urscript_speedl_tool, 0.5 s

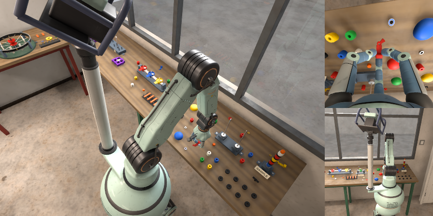R 216 957 549, 0 100 0, -7 0 100, 14, tips 0 -15 147, 13 7 146, -13 8 147. Base. Camera 1021, 0 76 64, 100 0 0

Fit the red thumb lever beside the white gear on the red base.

speedl(in_tool([0.000, 0.001, 0.000, 0.00, 0.00, 0.00]), a=5)
rq_move(254)
set_thumb([0.000, 0.000, 0.000])
set_index([0.000, 0.000, 0.000])
set_middle([0.000, 0.000, 0.000])
set_base([0.002, 0.067, 0.000])
